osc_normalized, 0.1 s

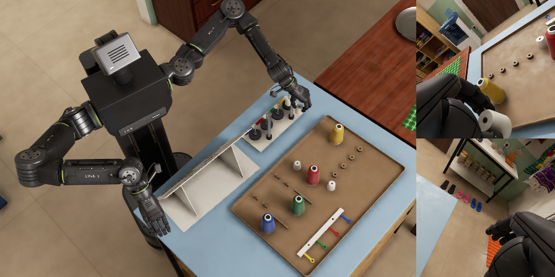R 534 -118 396, 0 0 -100, 100 0 0, 81, tips 13 -10 103, 18 89 104, 3 90 105, -11 90 102, -24 88 86. L 314 587 187, 1 0 -100, -81 -59 -1, 22, tips 13 -20 104, 20 -55 105, 5 -55 105, -8 -35 48, -18 -34 44. Base. Camera 1179 -143 1763, -51 18 -84, 49 86 -11

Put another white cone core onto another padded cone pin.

[0.000, 0.000, 0.000, 0.000, 0.000, 0.000, -1.00, 0.000, 0.000, 0.000, 0.000, 0.000, 0.000, 0.000, 0.000, 0.000, 0.000, 0.000, 0.000, 0.000, 0.000, 0.000, -0.127, -0.035, 0.056, 0.004, -0.006, -0.061, 0.80, 0.000, 0.000, 0.000, 0.000, 0.000, 0.000, 0.000, 0.000, 0.000, 0.000, 0.000, 0.000, 0.000, 0.000, 0.000, 0.000, 0.000, 0.000]
